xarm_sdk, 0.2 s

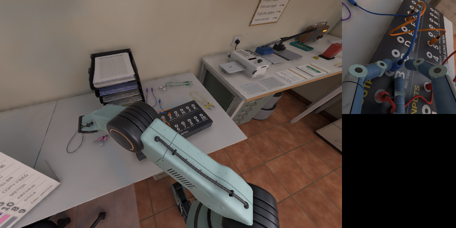R 462 228 825, 9 -82 -56, -100 -10 -3, 28, tips 0 -21 147, 17 10 147, -21 13 146. Base. Camera 54 184 1393, 58 -21 -79, -34 -94 0
arm.set_servo_cartesian([462.3, 227.9, 825.2, -177.2, -55.9, -86.8])
arm.set_gripper_position(168)
arm.move_thumb(0.0, -21.5, 147.4)
arm.move_index(17.4, 9.9, 146.5)
arm.move_middle(-21.0, 12.9, 146.1)
base.move(0.0, 0.0, 0.0)

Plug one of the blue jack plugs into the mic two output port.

arm.set_servo_cartesian([462.8, 225.7, 826.4, -178.3, -42.9, -86.3])
arm.set_gripper_position(180)
arm.move_thumb(0.0, -20.2, 147.3)
arm.move_index(16.8, 9.9, 146.1)
arm.move_middle(-25.1, 13.4, 147.6)
base.move(0.0, 0.1, 0.0)
